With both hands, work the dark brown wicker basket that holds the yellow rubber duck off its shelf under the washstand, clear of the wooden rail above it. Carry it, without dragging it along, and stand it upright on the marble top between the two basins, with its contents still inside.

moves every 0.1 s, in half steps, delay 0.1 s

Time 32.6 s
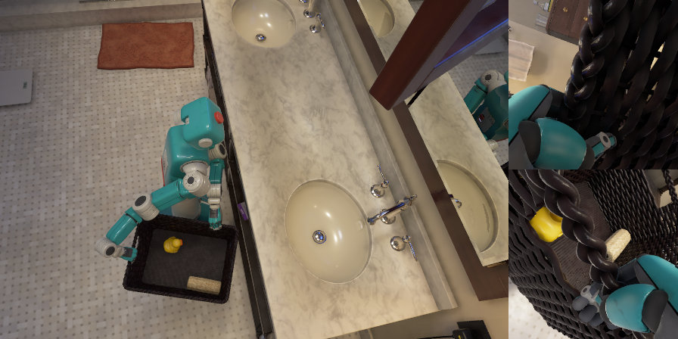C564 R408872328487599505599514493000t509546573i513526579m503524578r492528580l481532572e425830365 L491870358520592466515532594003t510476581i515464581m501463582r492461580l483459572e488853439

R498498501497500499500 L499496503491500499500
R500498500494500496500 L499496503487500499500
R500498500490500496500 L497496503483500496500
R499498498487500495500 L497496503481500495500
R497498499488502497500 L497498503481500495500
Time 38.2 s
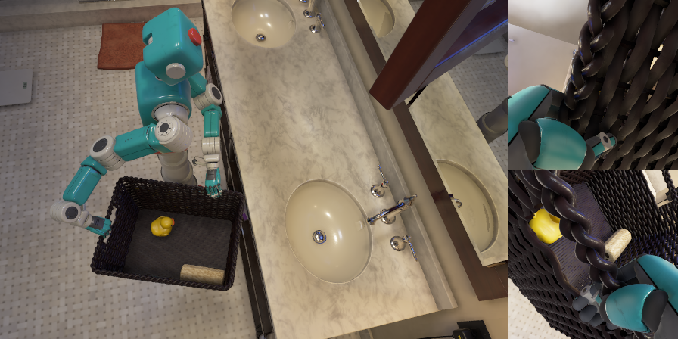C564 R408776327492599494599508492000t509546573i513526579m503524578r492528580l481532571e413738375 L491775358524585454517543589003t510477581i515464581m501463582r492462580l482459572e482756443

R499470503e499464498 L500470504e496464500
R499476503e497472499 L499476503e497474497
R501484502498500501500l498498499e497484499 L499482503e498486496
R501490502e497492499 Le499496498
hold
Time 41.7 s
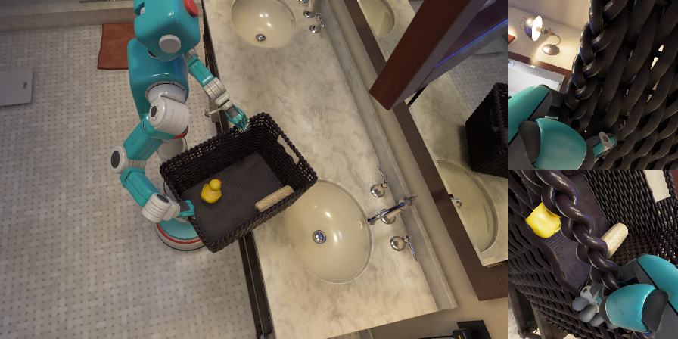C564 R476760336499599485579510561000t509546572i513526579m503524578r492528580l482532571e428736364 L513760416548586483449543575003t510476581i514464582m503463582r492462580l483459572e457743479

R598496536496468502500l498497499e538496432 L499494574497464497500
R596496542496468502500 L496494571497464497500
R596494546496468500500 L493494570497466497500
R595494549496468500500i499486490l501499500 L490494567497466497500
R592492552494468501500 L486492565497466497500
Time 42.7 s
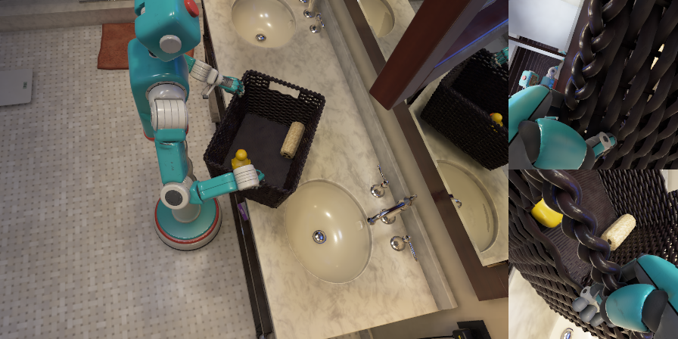C564 R525758363508597476531520593000t509546572i513525578m503524578r492528580l482533572e471737345 L509758450547587515414542530003t510476581i513464582m503463582r492462580l482459572e433740483

R577494574493470499500i499488491 L482494549498468496500e469496489
R574496577493472499500 L481494547498468496500e472498486
R573496580494472496500 L482496545500468496500e474500485
R570498583494472496500i499489492 L483498542500470496500e478500483
R565500585494472496500 L482500540500470496500e481500482
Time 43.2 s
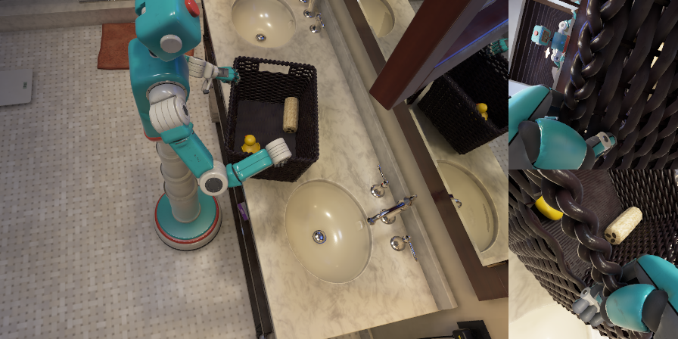C564 R545758383516595472506527596000t509547572i513523578m503524578r492528580l482534572e494734358 L505758463541587528409541505003t511476581i513464582m503463582r492462580l483459572e426739480

R556504580494476496500t506514486 L483504538498472496500e483502481
R549510573497478497500 L486508532500476496500e488504481
R536516559497482497500 L488514523500482496500e490504482
R526522545498488496500 L489520515500486496500e493504483
R514526529499494498500 L493524509500490496500t508464467i500514492r500506497e496506485
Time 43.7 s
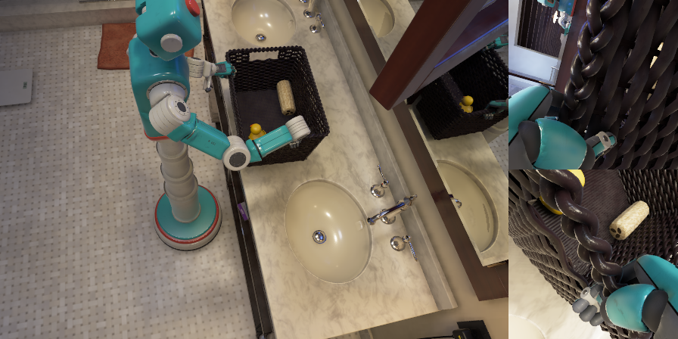C564 R558762400524593471489532594000t509547572i513524578m503524578r492528580l483534572e506727373 L502762471534587535410541487003t511476581i513464582m503463582r492462580l483459572e422739475

R506528515500496500500 L495526504e500506485
R501526506 L496522500e501504487
R496524502 L496518500e502504490
R496518500 L497514499e503504492
R496514500 L497514499500498500500e507506495
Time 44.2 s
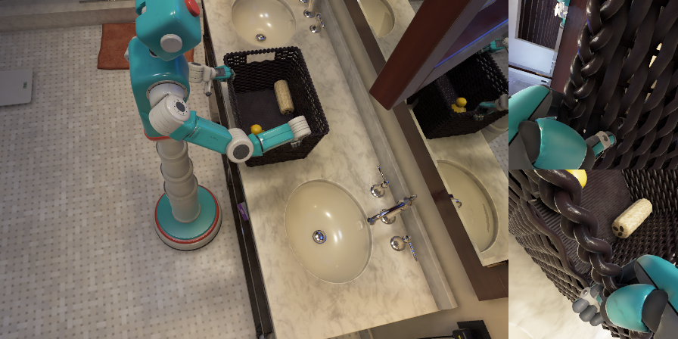C564 R559768402525592471487533594000t509547572i513524578m503524578r492528580l482534572e506727377 L501768471534587536410541485003t510475581i512463581m503462582r492461580l482458572e421740473

R497508503 L500512504497498512500e520506507
L502512504492500523500e529508516
Rt506513487 L502512504494502518500t507467474i501520489m500511494l500503500e523506512
Le512502503
Lt507469475i500521488l500503499
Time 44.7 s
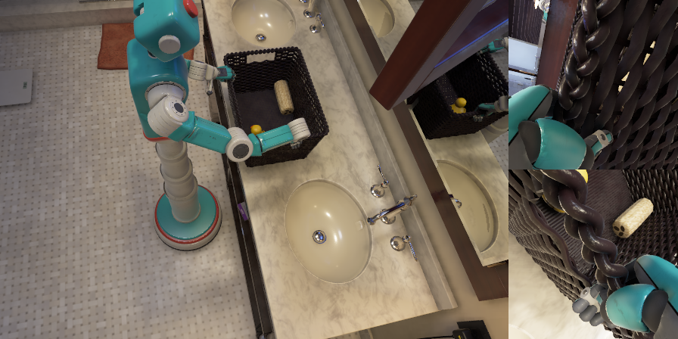C564 R559769402525593472488532594000t509547572i513524578m503524578r492528580l482533572e507726378 L501768471523591534406530484002t510473580i513462582m501461582r491461580l482459572e425741476

hold
R499498503 L499496503494500501500
hold
L498500501
hold
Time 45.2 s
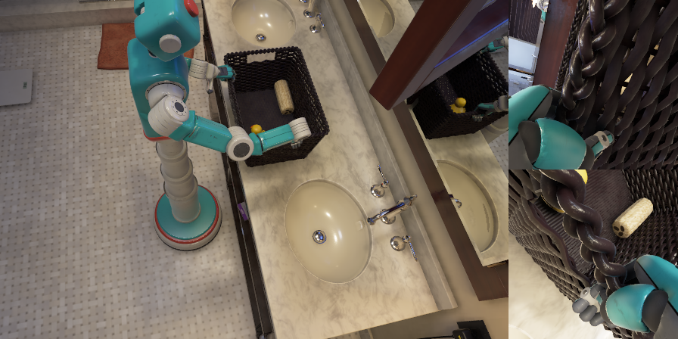C564 R560768403525593472487532594000t509547572i513524578m503524578r492528580l482533572e507726378 L502768471523592531406529484002t510474580i514462582m500462582r491461580l482459572e425740476

hold
R495496498 L495496498496500500500
Lt506468474m503512494r501506498l500502500
Ri499490493m500497498 L497496499
Rt505512486i500490493
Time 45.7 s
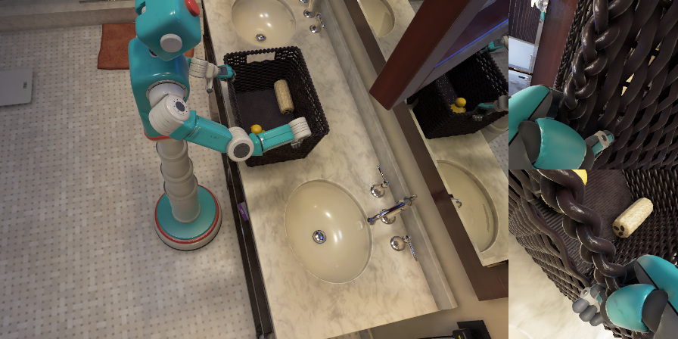C564 R560768402525593471487532594000t509547572i513524578m503524578r492528580l482533572e507726378 L501768471523593529406529483002t510474580i514462582m503462582r491461580l482459572e425740477

Rm499497498 L497498499500500500500
Rt505511486i500491494 L497496497496500500500i499521487m500510494
Rt504510487
Rt504509487m499497498
Ri501492495m498498499
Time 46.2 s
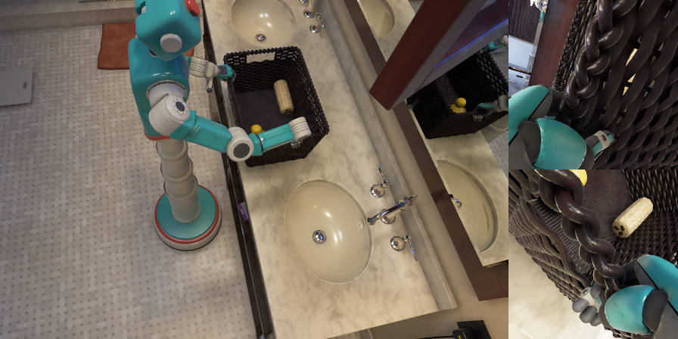C564 R560768403525593471488532594000t510546569i513524578m503522577r492528580l482533572e507726378 L501768471523593527406528483002t510474580i513462582m503462582r492461580l482459572e425740477

Rt503508489i501493496r500501500 L497500499504500500500t504476486i500514493m501507496r501504498
Rt500497499i502503502m498506503r499506501l499503500 Lt501494498i500504499m500502499r500501500l500501500
Rt498480507i503517507m497516506r499514501l499511501 Lt500501500i501498500m500498500r500498500l500498500
Rt496469510i504524507m496521506r500514501l499513501 Lt500503500i501496500m499496500r500496500l500497500
Rt496470510i504521505m495518504r500509500l500509500 Lt500507500i500494500m500494500r500493500l500495500
Rt499481505i501514501r500505499l500505499 Lt500508500i500493500m500495500r500494500l500494500
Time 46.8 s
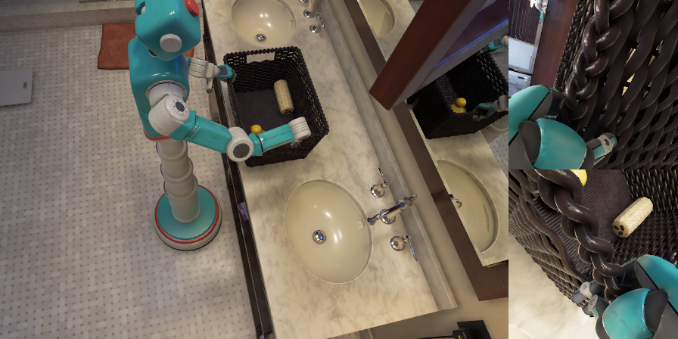C564 R559768402525593471488532594004t507525576i517542585m500537582r491542581l481543573e507726378 L501768471523593529405528484008t510477581i513459582m503459582r492458580l482457572e425740477

Rt501493502i499503500m499506501r500503499l500503499 Lt500506501i500496500
Rt502499501i499503499m499503500r501503500 Lr500499500l499498500
Rt502500502i498502499
Ri499502499 Li500500501
Rt501501501i499502499
Ri500502499
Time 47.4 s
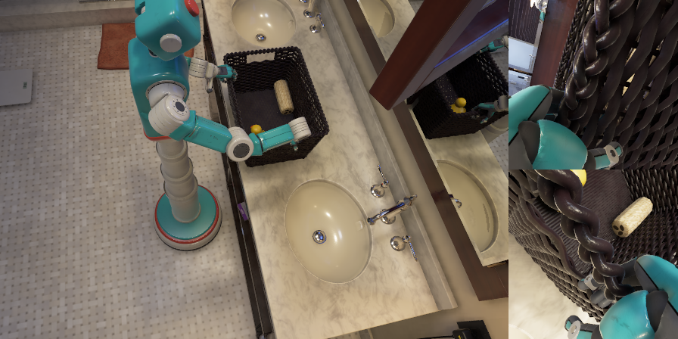C564 R560768402525593471488532594020t509514581i515545585m499545582r491547581l481547572e507726378 L501768471523593529405528484020t510484582i513454583m503454582r492453580l482452572e425740477

Rt501501501i500503499
Ri500503499
Ri500503498
R494500496t500501500
L498500496
Ri500500499
R497498497
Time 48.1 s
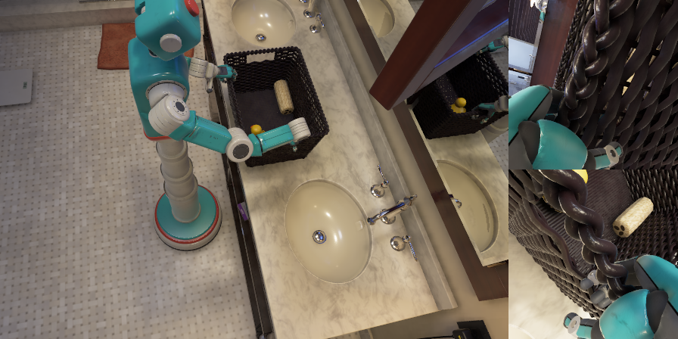C564 R559768402525593471488532594021t509515582i514548583m499545582r491547581l481547572e506727377 L501768471523593529405528484020t510484582i513454583m503454582r492453580l482452572e425740477

hold
Rt500497500i499502500m499502500r501502500l500503500 Lt500503501i501497500m500497501r500497500l500497500
R494500502t500486500i499514500m499513500r500513500l500514500 L498508501504498500500t500515501i501485500m500485501r500488500l500486499
R492504506t500484500i500516499m499516500l499515499 L499518503509498501500t500516500i500484499m500483500r500487500l500485498
R490502507i500514499m499513500l500511498 L501514502508500503500i500488499r500487500
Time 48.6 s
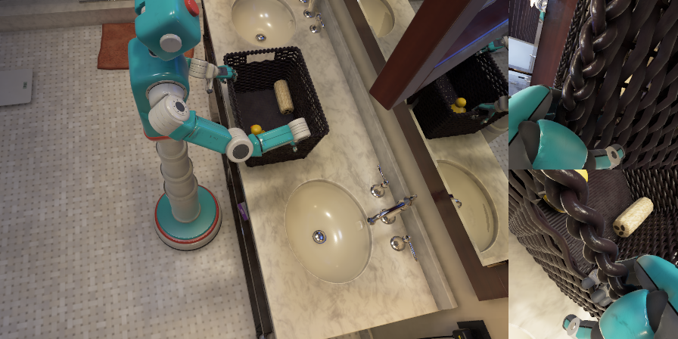C564 R559768402525593471488532594033t509508582i513550583m498552583r490554581l481557572e506727377 L501769471522592531406528483037t510492583i514445584m503446583r492446581l481443572e425741475

R492500506i501516499m499507500r501506499 L500502500502500506500
R494496507i501512499 L498496501499502507500l500498499
R496490506i500502500 L500494500498502505500t500502500
R493486505i500498501 L500488500497500508500
R491482504502500499500i500497501 L499482498494500511500i500499500m500499500r500499500l499497499
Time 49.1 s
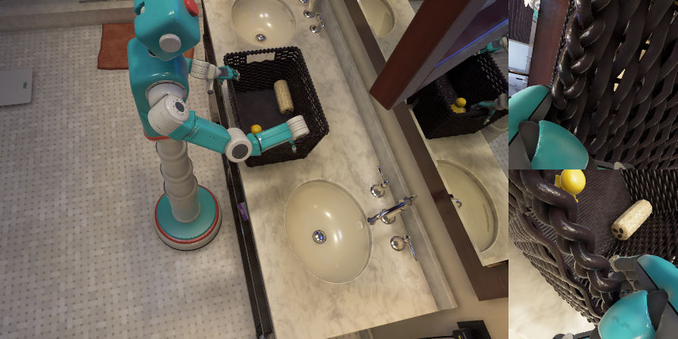C564 R558768404525593471488532594054t509499582i514566582m498562583r490562580l481564570e506728377 L502769472518593532404524484055t510501582i514437582m503437582r492436581l482438571e427741477

R488478507i500498500 L498474496492498517500t500502500i500498500m500498500r500498500l499496498
R488472512 L501468497491496524500t500501500
R488468514 L504466498490494528500t500504500i500496500m500496500r500496499l500496498
R488468514 L508464499489492531500t500501500i500498500m500498500r500498499l500498499
R486458517 L514456498487490531500t500504499i500496499m500496500r500496500l500496498
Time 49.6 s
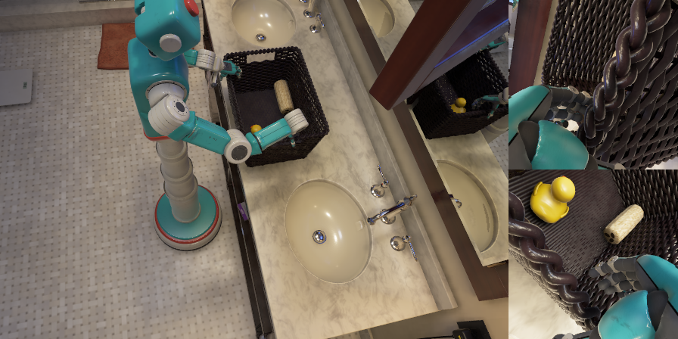C564 R556761407525593472488532594053t509499582i514563583m498562583r490563580l481564570e506728377 L502762471499597524402504480062t510505582i514433582m503434583r492433580l482434569e439743479

R483444520 L523446499485490530500
R481424517503498501500 L543442503483492520500i500498500
R485408511507496501500 L567444508484494509500
R491398499509496501500 L585452511486496502500
R494398492511496500500e525456492 L595464514488498497500
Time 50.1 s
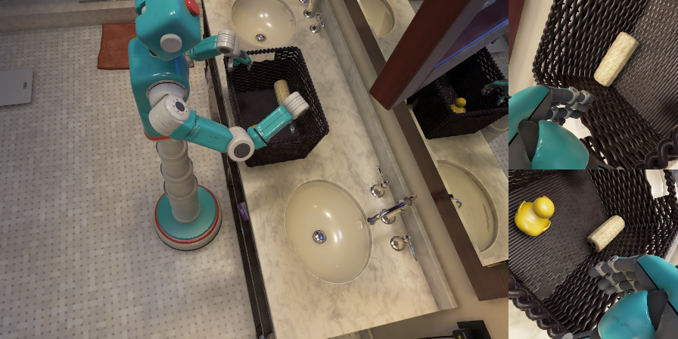C564 R553743411525594475486529595053t509499582i514563583m498562583r490563580l481564570e509723378 L514749472480597510405483474064t510508581i514430582m503431583r491430581l482432568e465741477

R497400484513494499500e525444478 L598472515489500494500
R498402481514494498500e524436470 L598476515490500491500
R498408481514496498500e522430471 L591478515492500491500
R499416483513496499500e515436478 L584482514492500492500
R499432487511496500500e510446487 L566486513493500494500
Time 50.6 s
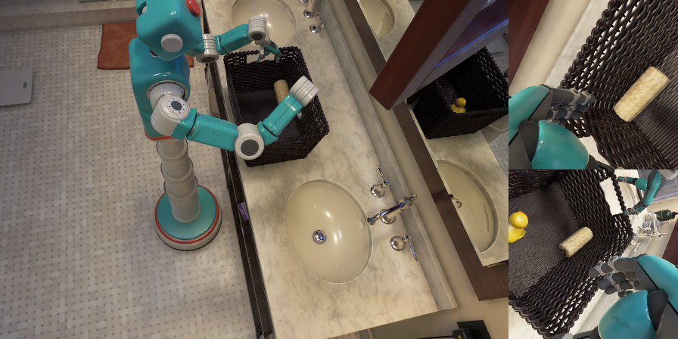C564 R553717408527596487482518597053t509499582i514563583m498562583r490563580l481564570e514708370 L540742476484599500404485476064t510508581i514430582m503431583r491430581l482432568e483730475

R497452493507496501500e508456494 L548490510496500495500
R496472495504498500500e504476498 L525492507
Re503488501 L505496502499500498500
R496498500
L496500500
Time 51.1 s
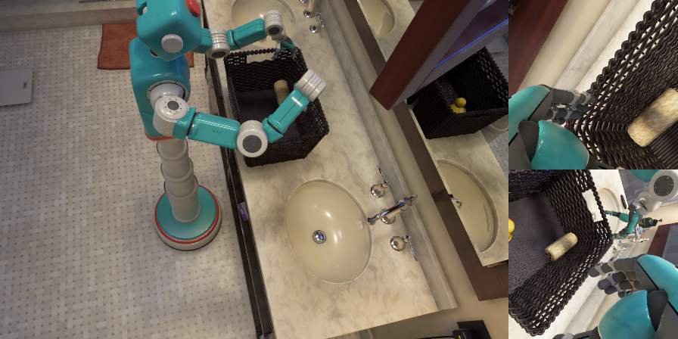C564 R554709406527596493480513597053t509499582i514563583m498562583r490563580l481564570e515702369 L549740478487599497404486477064t510508581i514430582m503431583r491430581l482432568e488725474

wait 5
R494500501
hold
R496500500
hold
L496498500e502492506
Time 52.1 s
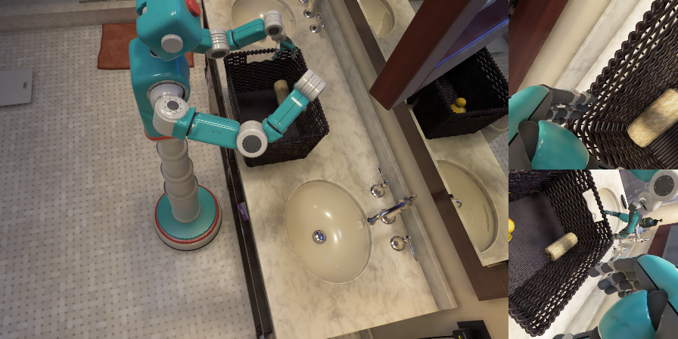C564 R554709407527596493480513597053t509499582i514563583m498562583r490563580l481564570e515702369 L549740478487599497404487477064t510508581i514430582m503431583r491430581l482432568e488725474

Le498484525
Le495474539
Le494466542
Le497462538
Le497460534
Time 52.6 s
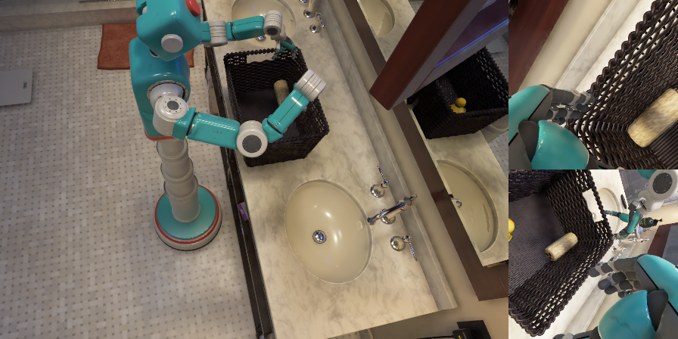C564 R554709407527596493480513597053t509499582i514563583m498562583r490563580l481564570e515702369 L549740478487599497404487477064t510508581i514430582m503431583r492430581l482432568e485719483

Le499458529
Le499456524
L495498498e502454521
Le504454515
Le507452510
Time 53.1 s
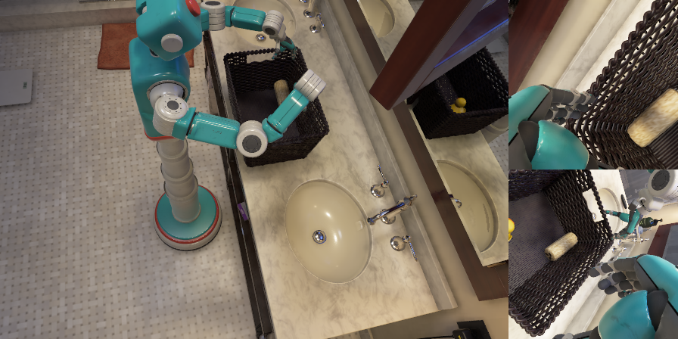C564 R554709407527596493480513597053t509499582i514563583m498562583r490563580l481564570e515702369 L549740478487599497404487477064t510508581i514430582m503431583r491430581l482432568e484708491

Le506458504
Le509454501
Le507456497
L496500500e510456493
Re502496506 Le512456488
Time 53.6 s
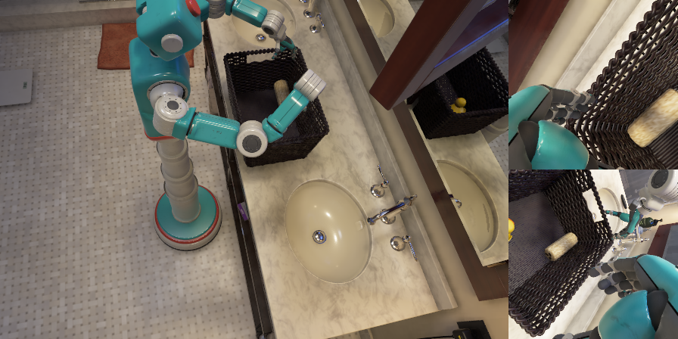C564 R554709407527596493480513597053t509499582i514563583m498562583r490563580l481564570e515702369 L549740478487599497404487477064t510508581i514430582m503431583r491430581l482432568e485695492

Le511458485
Le516460480
L495500498e512458477
Le515462474
Le510474478
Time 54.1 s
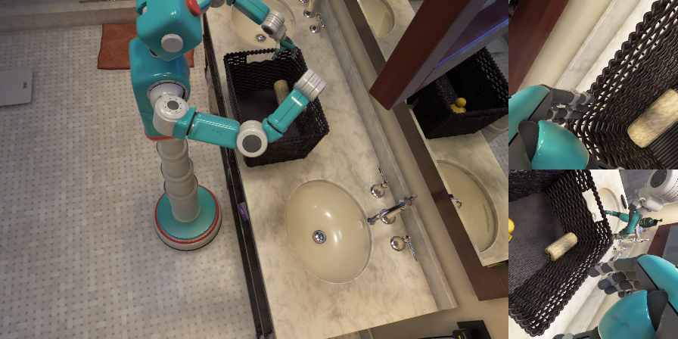C564 R554709407527596493480513597053t509499582i514563583m498562583r490563580l481564570e515702369 L549740478487599497404487477064t510508581i514430582m503431583r491430581l482432568e487684488

hold
L496500500
hold
hold
R496500500
R496508500e503506507 L495506498e502524504
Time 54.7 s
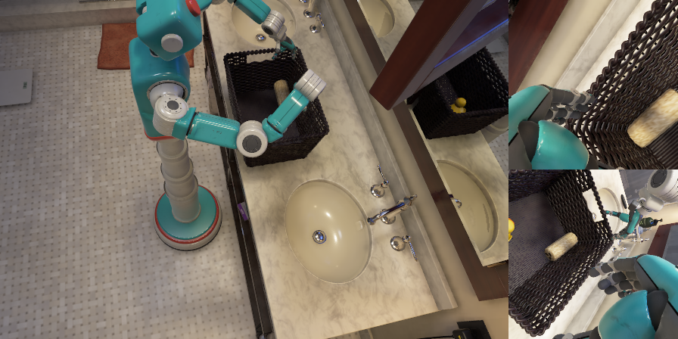C564 R554709407527596493480513597053t509499582i514563583m498562583r490563580l481564570e515702369 L549740478487599497404487477064t510508581i514430582m503431583r491430581l482432568e487682487

R496520500e503520507 L495520498e500550511
R496532500e504534509 L496534500e499570513
R497544499e503544507 L496544500e500578511
R497554499e502552506 L496554500e501584508
R495556498e502554504 L495556498e502582506
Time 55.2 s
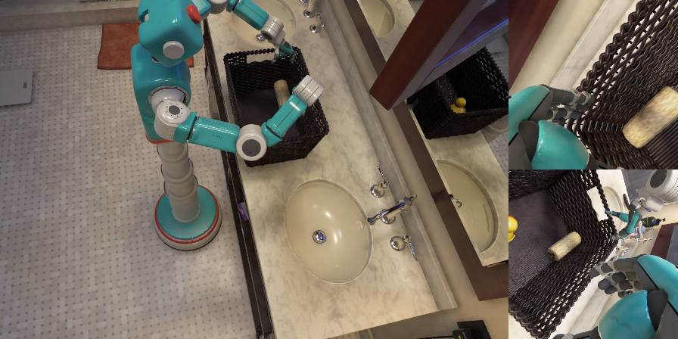C564 R554717407527596493480513597053t509499582i514563583m498562583r490563580l481564570e515712369 L549749478487599497404487477064t510508581i514430582m503431583r491430581l482432568e486698491

R495546498e502546506 L495544498e503568503
R495540498e502540506 L495538498e503560501
R496534500e504532505 L495534498e504552498
R496536500e504534505 L496536500e506552498
R497536499e504536505 L497534499e506554498
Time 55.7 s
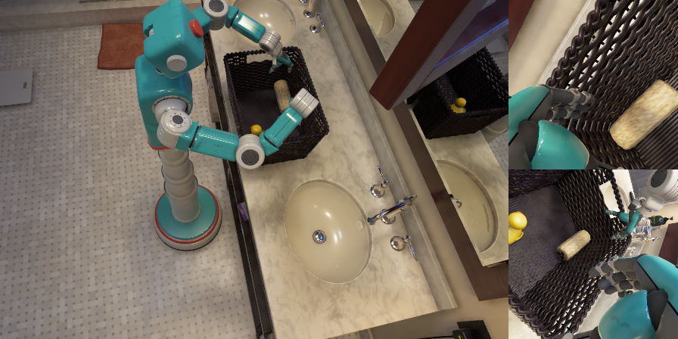C564 R554729407527596493480513597053t509499582i514563583m498562583r490563580l481564570e515724369 L549760478487599497404487477064t510508581i514430582m503431583r491430581l482432568e485714493

R497540499e504540505 L497538499e506560498
R495540498e504542505 L497542497e504562498
R495540498e504542505 L495540498e504562498
R496540500e504540505 L495538498e504562498
R496538500e504538505 L496536500e505564496
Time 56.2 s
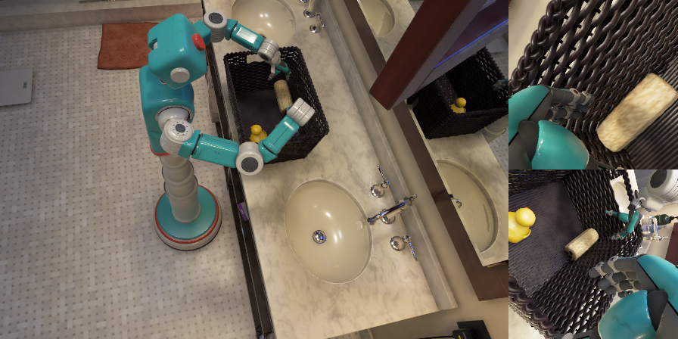C564 R554740407527596493480513597053t509499582i514563583m498562583r490563580l481564570e516736369 L549771478487599497404487477064t510508581i514430582m503431583r491430581l482432568e485729494

R495530498e505532507 L497530499e505560496
R495518498e506522508 L497518499e505550496
Le507528495
hold
hold
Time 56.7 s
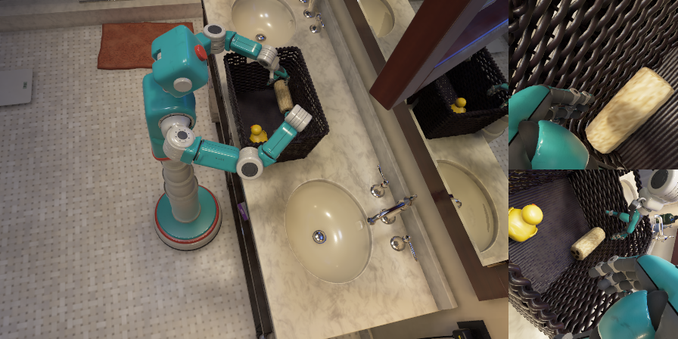C564 R553745407527596493480513597053t509499582i514563583m498562583r490563580l481564570e517741370 L549777478487599497404487477064t510508581i514430582m503431583r491430581l482432568e485739494

hold
R497500499
hold
Le507480497
Le507466497
